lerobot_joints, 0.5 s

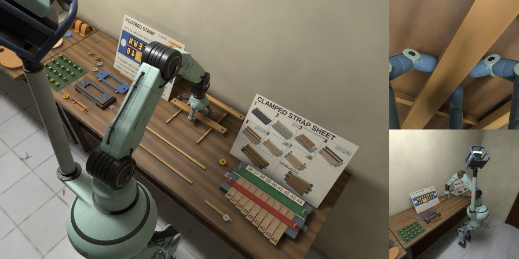R joints -7 39 96 -2 36 7, 508 64 833, 1 0 -100, 100 1 1, 37, tips 0 -31 133, 20 15 130, -20 15 131. Torso joints 268. Base. Camera -245 -525 1954, 48 39 -79, 63 -77 0
{"j1.pos": -6.8, "j2.pos": 39.0, "j3.pos": 96.3, "j4.pos": -1.6, "j5.pos": 35.8, "j6.pos": 7.5, "grip.pos": 26, "thumb_x.pos": 0.0, "thumb_y.pos": -30.7, "thumb_z.pos": 133.0, "index_x.pos": 19.6, "index_y.pos": 14.8, "index_z.pos": 130.5, "middle_x.pos": -19.6, "middle_y.pos": 14.7, "middle_z.pos": 130.7, "t1.pos": 268.3, "forward.pos": 0.0, "left.pos": 0.0, "turn_left.pos": 0.0}

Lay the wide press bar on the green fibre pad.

{"j1.pos": -6.9, "j2.pos": 38.2, "j3.pos": 96.4, "j4.pos": -1.6, "j5.pos": 36.5, "j6.pos": 7.4, "grip.pos": 16, "thumb_x.pos": 0.0, "thumb_y.pos": -22.7, "thumb_z.pos": 129.5, "index_x.pos": 15.9, "index_y.pos": 9.3, "index_z.pos": 127.6, "middle_x.pos": -15.9, "middle_y.pos": 9.0, "middle_z.pos": 127.8, "t1.pos": 268.3, "forward.pos": 0.0, "left.pos": 0.1, "turn_left.pos": 0.0}
